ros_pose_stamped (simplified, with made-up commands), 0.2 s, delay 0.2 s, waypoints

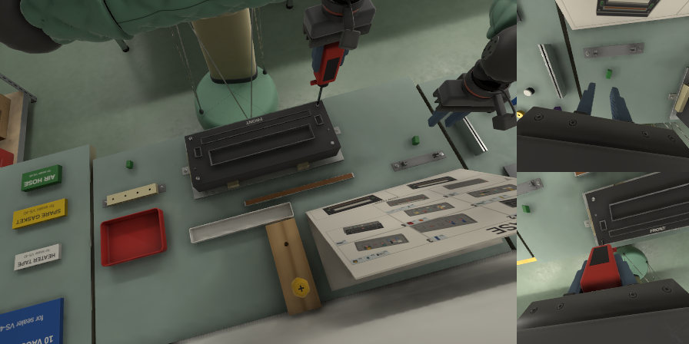R 573 358 228, 0 0 -100, 23 -97 0, 42. L 660 636 104, 0 0 -100, -8 -100 0, 28. Camera 975 241 665, -34 -7 -94, 1 100 -8
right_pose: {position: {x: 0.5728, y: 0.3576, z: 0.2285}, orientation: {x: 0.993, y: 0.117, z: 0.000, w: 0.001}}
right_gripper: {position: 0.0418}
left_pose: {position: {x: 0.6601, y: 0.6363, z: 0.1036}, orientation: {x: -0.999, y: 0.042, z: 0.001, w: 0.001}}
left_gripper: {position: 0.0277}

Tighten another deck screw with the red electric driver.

right_pose: {position: {x: 0.5731, y: 0.3576, z: 0.2209}, orientation: {x: 0.993, y: 0.121, z: -0.003, w: 0.000}}
right_gripper: {position: 0.0320}
left_pose: {position: {x: 0.6602, y: 0.6363, z: 0.1037}, orientation: {x: -0.999, y: 0.040, z: 0.001, w: 0.000}}
